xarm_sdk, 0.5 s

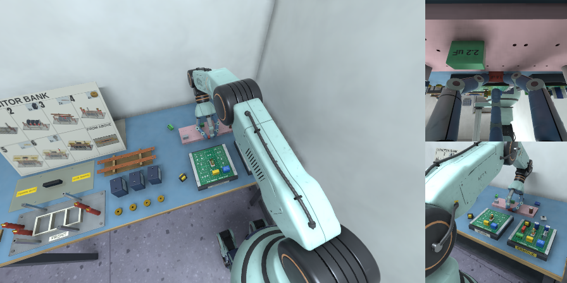R 477 74 839, -69 -2 -72, -34 -87 35, 27, tips 0 -23 147, 19 11 146, -17 9 145. Base. Camera 41 191 1489, 52 -15 -84, -28 -96 0
arm.set_servo_cartesian([476.8, 73.8, 839.3, 154.3, 36.7, -37.2])
arm.set_gripper_position(160)
arm.move_thumb(0.0, -22.7, 146.6)
arm.move_index(19.3, 11.4, 146.0)
arm.move_middle(-16.6, 9.3, 145.0)
base.move(0.0, 0.0, 0.0)

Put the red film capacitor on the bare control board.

arm.set_servo_cartesian([478.4, 73.9, 839.8, 167.4, 21.0, -30.8])
arm.set_gripper_position(138)
arm.move_thumb(0.0, -20.3, 145.9)
arm.move_index(17.4, 7.7, 144.6)
arm.move_middle(-16.0, 9.6, 145.4)
